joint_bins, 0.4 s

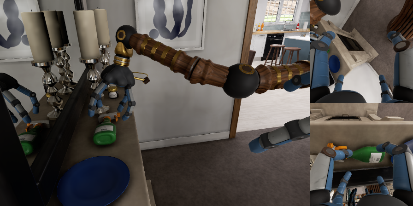R joints -10 87 63 54 -55 -99 -81, 949 -385 100, 31 11 -94, 66 69 30, 127, tips 0 -50 179, 73 0 179, 0 97 179, -65 0 179. L joints 53 88 -56 113 -63 88 -117, 586 125 246, 2 -59 -81, -100 4 -5, 195, tips 0 110 179, 110 0 179, 0 -110 179, -110 0 179. Torso joints 392. Camera 893 340 443, -15 -90 -42, -98 18 -3

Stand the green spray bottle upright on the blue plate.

151 130 129 69 128 136 155 167 128 128 128 128 128 128 128 128 128 128 128 128 128 128 128 128 128 128 128 255 128 128 128 128 128 128 128 128 128 128 128 128 128
